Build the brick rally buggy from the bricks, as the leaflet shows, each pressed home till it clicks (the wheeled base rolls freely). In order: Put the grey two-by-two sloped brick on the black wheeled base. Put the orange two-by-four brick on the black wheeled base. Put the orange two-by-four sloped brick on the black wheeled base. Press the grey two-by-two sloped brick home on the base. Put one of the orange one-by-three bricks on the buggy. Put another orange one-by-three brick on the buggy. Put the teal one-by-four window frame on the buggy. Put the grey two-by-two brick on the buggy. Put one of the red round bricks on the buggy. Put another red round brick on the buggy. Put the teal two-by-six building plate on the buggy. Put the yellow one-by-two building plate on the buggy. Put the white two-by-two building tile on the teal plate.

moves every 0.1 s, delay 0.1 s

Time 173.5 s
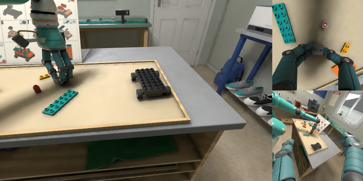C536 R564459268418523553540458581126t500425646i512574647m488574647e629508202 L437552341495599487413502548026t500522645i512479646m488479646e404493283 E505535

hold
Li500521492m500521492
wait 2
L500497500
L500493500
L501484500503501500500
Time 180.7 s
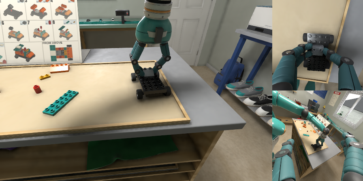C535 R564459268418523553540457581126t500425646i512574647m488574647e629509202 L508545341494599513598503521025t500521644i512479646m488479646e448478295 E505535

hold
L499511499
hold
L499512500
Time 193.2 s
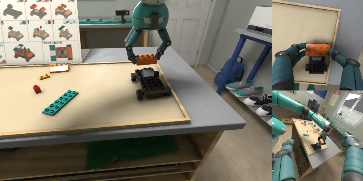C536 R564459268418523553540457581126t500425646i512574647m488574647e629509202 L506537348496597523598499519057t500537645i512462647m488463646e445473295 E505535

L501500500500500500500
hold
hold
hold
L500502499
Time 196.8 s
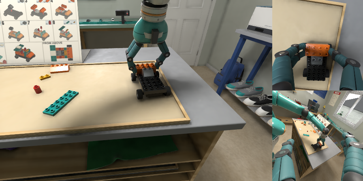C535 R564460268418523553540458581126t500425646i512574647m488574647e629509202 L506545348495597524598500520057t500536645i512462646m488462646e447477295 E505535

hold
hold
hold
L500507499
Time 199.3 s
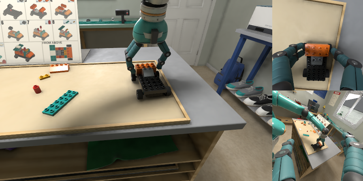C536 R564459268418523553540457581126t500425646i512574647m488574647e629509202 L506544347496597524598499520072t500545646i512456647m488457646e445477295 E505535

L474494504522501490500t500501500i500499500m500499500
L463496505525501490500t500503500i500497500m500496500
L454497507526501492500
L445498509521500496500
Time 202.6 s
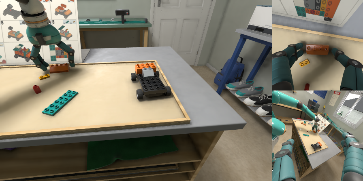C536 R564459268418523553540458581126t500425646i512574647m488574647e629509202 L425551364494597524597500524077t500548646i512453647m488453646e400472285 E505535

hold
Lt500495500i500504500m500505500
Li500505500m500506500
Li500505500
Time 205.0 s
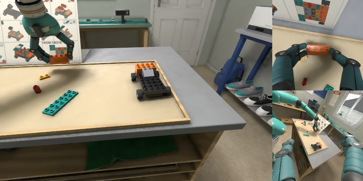C536 R564459268418523553540457581126t500425646i512574647m488574647e629509202 L429542361493593536597499523057t500538645i512463646m488463646e395466283 E505535

L539491480519502498500
L545494477517502496500
L549495476515502495500
L555496474513503494500e512513509
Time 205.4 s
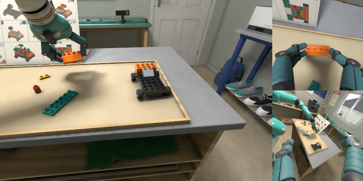C536 R564459268418523553540458581126t500425646i512574647m488574647e629509202 L447538353497580560598490519057t500538645i512463646m488463646e390466280 E505535

L557497473509503493500e519514512
L559498472503503493500e526514515
L559498472499503494500e532512516
L558500472493502496500e538509518
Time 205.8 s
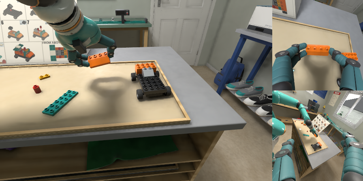C536 R564459268418523553540457581126t500425646i512574647m488574647e629508202 L473537342507573568597479513057t500538645i512463646m488463646e398471284 E505535

L556499475489502498500e543503518
L551501478485502502500
L545502480483501504500
L537502484482499506500
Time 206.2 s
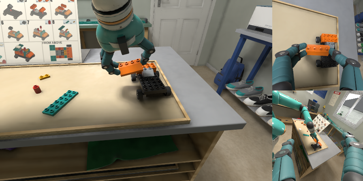C536 R564459268418523553540458581126t500425646i512574647m488574647e629509202 L498537330508586551597482515057t500538645i512463646m488463646e421473293 E505535

L531503488482499508500
L523504491484500508500
L516505493487499507500
L510506496491499506500
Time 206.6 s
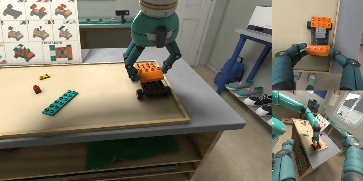C536 R564459268418523553540458581126t500425646i512574647m488574647e629509202 L508539325499595531598495519057t500538645i512463646m488463646e435473296 E505535

L506507498494500504500
L502507499497500502500
L500505500
hold
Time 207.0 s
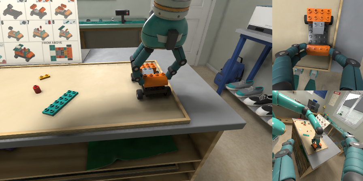C536 R564459268418523553540458581126t500425646i512574647m488574647e629509202 L511542324494597523598502519057t500538645i512463646m488463646e443474296 E505535

L500501500
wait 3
L500502500500499500500
L500505500
L500505500500499500500
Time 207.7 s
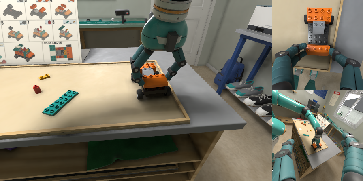C536 R564459268418523553540457581126t500425646i512574647m488574647e629509202 L511542324494597523598502520057t500538645i512463646m488463646e443474295 E505535

L501502500
hold
L501501500
L500501500
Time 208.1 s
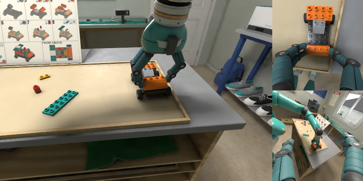C536 R564459268418523553540457581126t500425646i512574647m488574647e629509202 L511544324493597523598502521057t500538645i512463646m488463646e443475295 E505535

L499501500
hold
L500501500
hold
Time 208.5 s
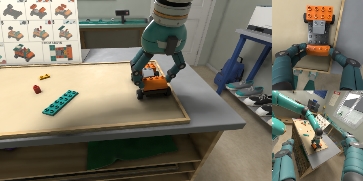C536 R564459268418523553540457581126t500425646i512574647m488574647e629509202 L511544324493597523598502521057t500538645i512463646m488463646e443475295 E505535

hold
hold
L500503500
L500506500
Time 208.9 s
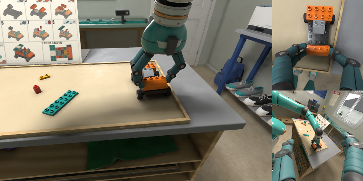C536 R564459268418523553540457581126t500425646i512574647m488574647e629509202 L511544324493597524598502521057t500538645i512463646m488463646e443475295 E505535

L500508500
L500511500
L500512500
L500513499
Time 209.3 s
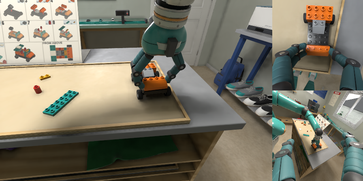C535 R564460268418523553540457581126t500425646i512574647m488574647e629509202 L511545325493597524598501521057t500537645i512463646m488463646e443476295 E505535

L500512499
L500513499
hold
hold
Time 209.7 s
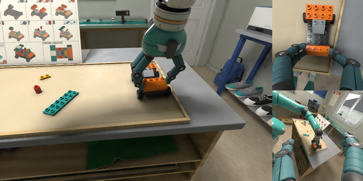C535 R564460268418523553540457581126t500425646i512574647m488574647e629509202 L511545325493597524598501521057t500537645i512463646m488463646e444476295 E505535

hold
L499507499
L499501499t500478495i500518497m500518497
L499501501499500500500t500492499i500506500m500506500
Lt500501500i500499500m500499500
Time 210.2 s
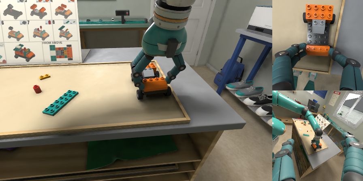C536 R564459268418523553540458581126t500425646i512574647m488574647e629509202 L511545324493597524598502521057t500537645i512463646m488463646e443476295 E505535

L500501500t500502500i500498500m500498500
Lt500502500i500497500m500497500
Lt500503500i500496500m500496500
Lt500505500i500496500m500495500
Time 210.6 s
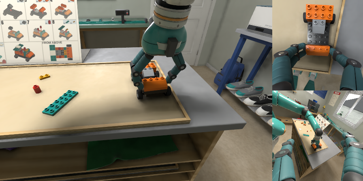C536 R564459268418523553540457581126t500425646i512574647m488574647e629508202 L511545324493597523598502521063t500540645i512460647m488460646e443476295 E505535

Lm500497500
hold
hold
hold
Lt500500501
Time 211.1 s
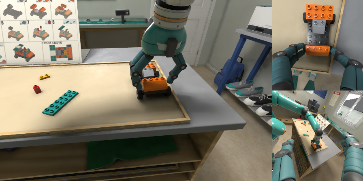C536 R564459268418523553540457581126t500425646i512574647m488574647e629509202 L511545324493597523598502521071t500545645i512457646m488457646e443476295 E505535

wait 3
L499494500
L499487501499500500500t500496500i500504500m500505501
L497483505498500499500t500488500i500512500m500512501
L493485509496500499500i500512500m500512500
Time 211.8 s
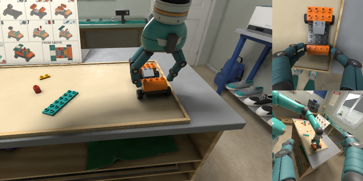C536 R564459268418523553540457581126t500425646i512574647m488574647e629509202 L511542325494597523598502521070t500544646i512457647m488457646e443474295 E505535

L488489516493500499500t500488500i500512500m500512500
L485494521490500498500t500496499i500503499m500504499
L483499523489500497500t500487497i500510498m500510498
L483502522489500497500t500497500i500502500m500502500
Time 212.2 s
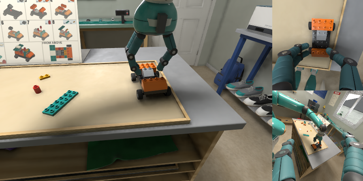C536 R564459268418523553540457581126t500425646i512574647m488574647e629509202 L506537331496599513598501521044t500531646i512470646m488470647e440472296 E505535

L486505518492500498500t500490498i500508499m500508499
L491506512495500498500t500503501i500499501m500498501
L496507505497500499500
L499506502
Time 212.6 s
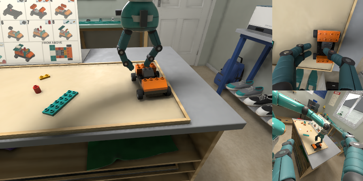C536 R564459268418523553540457581126t500425646i512574647m488574647e629509202 L500539338500600500598500521032t500525644i512475646m488475646e440474296 E505535

hold
L500502500
hold
hold
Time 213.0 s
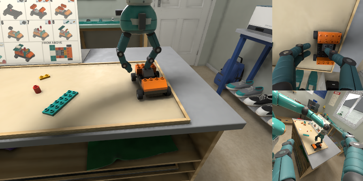C536 R564459268418523553540457581126t500425646i512574647m488574647e629509202 L500540338500600500598500521038t500528645i512473646m488473647e440474295 E505535

hold
L500503500
L500506500
L500507500
L500508500
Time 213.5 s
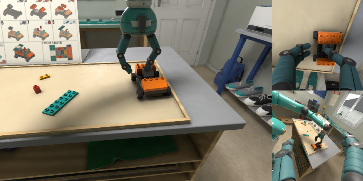C536 R564459268418523553540457581126t500425646i512574647m488574647e629509202 L500541338500600500598500521038t500528645i512473646m488473647e440475295 E505535

L499510499t500502501
L499512499
L498513500t500504502
L498514499
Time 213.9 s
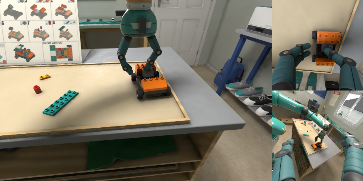C535 R564460268418523553540457581126t500425646i512574647m488574647e629509202 L501542339502600501598498521036t500526644i512473646m488473647e440476296 E505535

Lt500506503
Lt500507503
L497514499t500508504
Lt500509504
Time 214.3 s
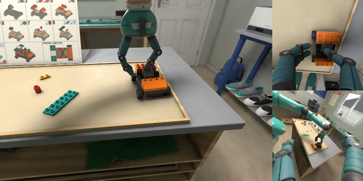C535 R564460268418523553540458581126t500425646i512574647m488574647e629509202 L501542339503600501598497521035t500525643i512473646m488473647e439476296 E505535

Lt500510504
Lt500510504
L497513499t500511504
L498508499t500512504
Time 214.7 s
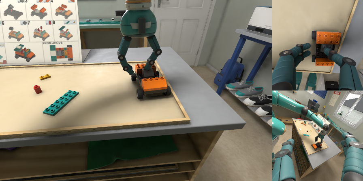C535 R564460268418523553540458581126t500425646i512574647m488574647e629509202 L501542339503600501598496521035t500525644i512473646m488473647e439476296 E505535

L498502499t500512504
L499500499
L501499500t500510503
hold
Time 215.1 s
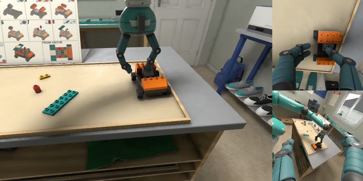C536 R564459268418523553540457581126t500425646i512574647m488574647e629508202 L500540339501600500598499521044t500534648i512473646m488473647e439475296 E505535

Lt500503500
Lt500500499
Lt500497499
Lt500496499
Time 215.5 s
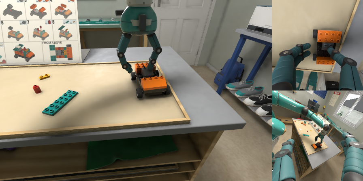C536 R564459268418523553540457581126t500425646i512574647m488574647e629508202 L500540339500600500598500521046t500536648i512473646m488473647e440475296 E505535

Lt500494498
Lt500494498
hold
L500502499
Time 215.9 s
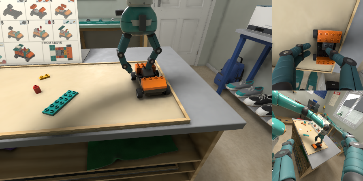C536 R564459268418523553540457581126t500425646i512574647m488574647e629509202 L500540339500600500598500521040t500529646i512473646m488473647e440475295 E505535

hold
hold
hold
L500497500
L500493500
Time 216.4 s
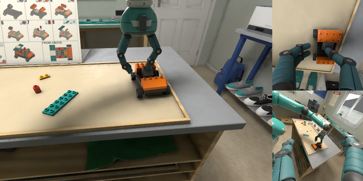C536 R564459268418523553540457581126t500425646i512574647m488574647e629509202 L500541338500600500598500521039t500529646i512473646m488473647e440475295 E505535

L500490500
L500490500
L500491500
L500494500
